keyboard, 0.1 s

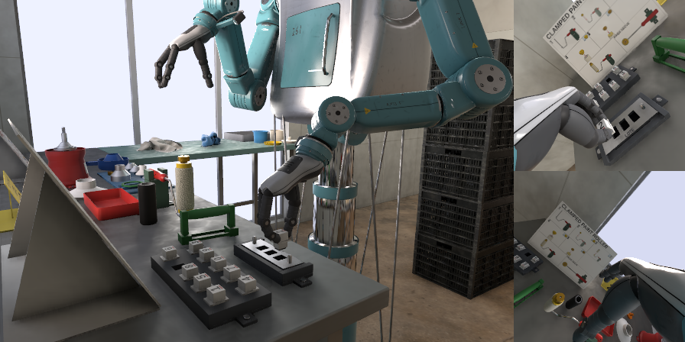R -165 -39 914, 0 100 0, -84 0 -55, 96, tips 15 -12 123, 21 106 124, 4 106 125. L 40 231 630, 0 100 0, 83 1 56, 15, tips 15 -32 124, 21 -62 126, 4 -62 126. Base. Camera 303, 0 19 98, 100 0 0

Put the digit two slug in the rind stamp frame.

L> f2 x14
